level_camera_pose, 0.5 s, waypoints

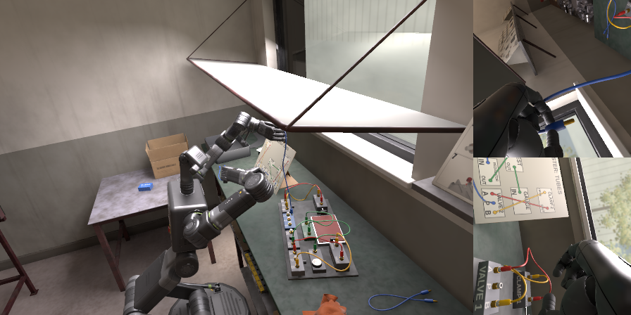R 40 813 1371, 68 72 -14, 50 -31 81, 14, tips 17 27 107, 17 67 108, 6 43 74, -10 40 66, -22 39 60. L 164 523 1274, 92 34 20, -21 0 98, 0, tips 17 -35 106, 19 -56 108, 6 -45 63, -10 -43 56, -22 -41 51. Base. Camera 1025, -6 42 90, 99 13 0
R510703593568572486550469581014t500500500i500500500m500500500r500500500l500500500 L541631568592534520479500598000t500500500i500500500m500500500r500500500l500500500 B500500500

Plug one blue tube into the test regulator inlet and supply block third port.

Rr500499499 Lt503479487i504520486r500501500l501501501
